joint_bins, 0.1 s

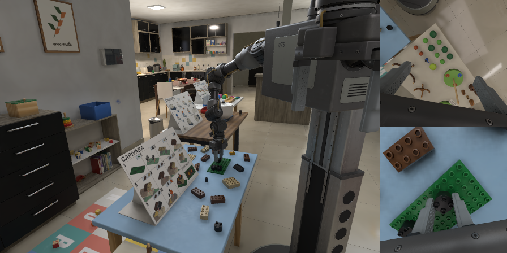R joints 44 68 -117 106 -22 -30 1, 212 -454 28, 0 0 -100, -93 -36 0, 30. L joints -19 136 21 121 -60 33 146, 410 418 537, 0 0 -100, 0 100 0, 110. Torso joints 888. Base. Camera 690 667 619, -25 -92 -30, -96 27 -3

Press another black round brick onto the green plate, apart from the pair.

127 127 128 126 129 129 128 0 128 128 128 128 128 128 128 255 128 128 128 128
